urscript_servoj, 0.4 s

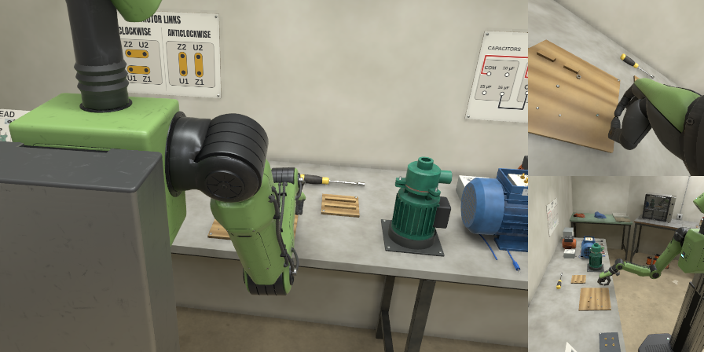R joints 18 8 90 -71 13, 592 -228 39, 2 0 -100, 98 -22 2, 0, tips 17 34 107, 19 55 108, 6 45 64, -10 42 56. Torso joints 768. Base. Camera -530 -286 767, 88 10 -46, 12 -99 2
servoj([0.3209, 0.1377, 1.5664, -1.2354, 0.2220])
rq_move(254)
set_thumb([0.017, 0.034, 0.107])
set_index([0.019, 0.055, 0.108])
set_middle([0.006, 0.045, 0.064])
set_ring([-0.010, 0.042, 0.056])
set_torso([0.768])
set_base([0.000, 0.000, 0.0000])

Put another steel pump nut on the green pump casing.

servoj([0.3339, 0.2515, 1.6360, -1.2247, 0.4174])
rq_move(255)
set_thumb([0.018, 0.040, 0.104])
set_index([0.020, 0.050, 0.105])
set_middle([0.006, 0.045, 0.063])
set_base([0.000, 0.000, -0.0003])
